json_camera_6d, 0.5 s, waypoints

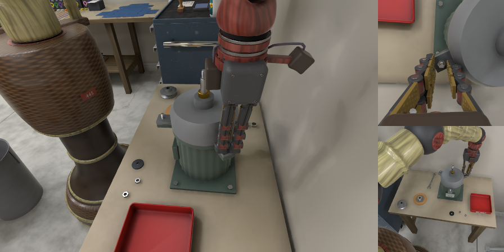R 76 25 396, 4 70 72, 1 -72 70, 20. Camera 1191, -6 -75 -66
{"arm": {"position": [0.076, 0.025, 0.396], "rotation": [-0.999, 0.019, 0.030, 0.007, -0.718, 0.696], "gripper": 0.020}}

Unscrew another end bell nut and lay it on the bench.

{"arm": {"position": [0.076, 0.030, 0.401], "rotation": [-0.876, -0.324, 0.357, 0.481, -0.638, 0.601], "gripper": 0.009}}
